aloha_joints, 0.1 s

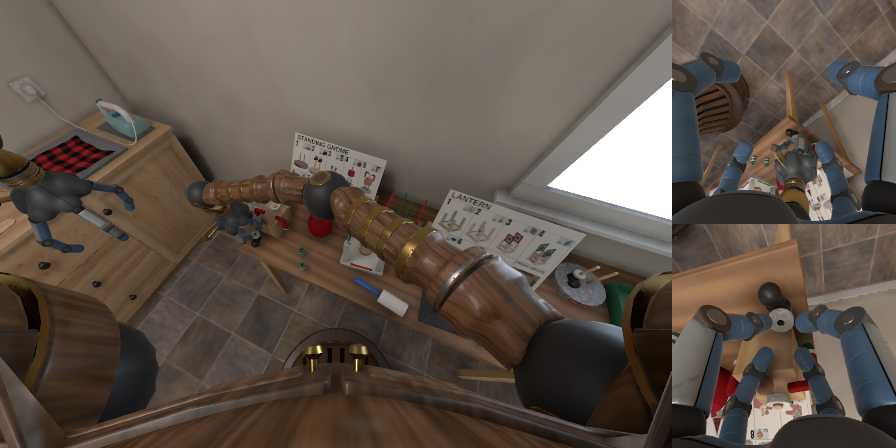R joints -32 74 -99 46 73 -79 76, 589 359 81, 17 -15 -97, 98 13 15, 44, tips 0 -32 179, 32 0 179, 0 32 179, -31 0 179. L joints 102 86 -85 114 88 -96 -105, 440 649 342, 0 0 -100, 45 89 0, 130, tips 0 75 179, 74 0 179, 0 -74 179, -75 0 179. Torso joints 401. Base. Head 0 57. Camera 105 7 868, 54 0 -84, 0 -100 0
[1.787, 1.503, -1.489, 1.994, 1.539, -1.668, -1.835, 0.66, 0.000, 0.075, 0.179, 0.074, 0.000, 0.179, 0.000, -0.074, 0.179, -0.075, 0.000, 0.179, -0.551, 1.295, -1.730, 0.798, 1.274, -1.384, 1.320, 0.22, 0.000, -0.032, 0.179, 0.032, 0.000, 0.179, 0.000, 0.032, 0.179, -0.031, 0.000, 0.179, 0.401, 0.000, 0.000, 0.000, -0.001, 0.993]

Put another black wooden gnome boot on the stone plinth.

[1.787, 1.503, -1.489, 1.995, 1.539, -1.668, -1.836, 0.67, 0.000, 0.075, 0.178, 0.075, 0.000, 0.179, 0.000, -0.075, 0.179, -0.075, 0.000, 0.179, -0.559, 1.258, -1.728, 0.756, 1.246, -1.343, 1.310, 0.22, 0.000, -0.032, 0.179, 0.032, 0.000, 0.179, 0.000, 0.032, 0.179, -0.031, 0.000, 0.179, 0.401, 0.000, 0.000, 0.000, -0.001, 0.993]
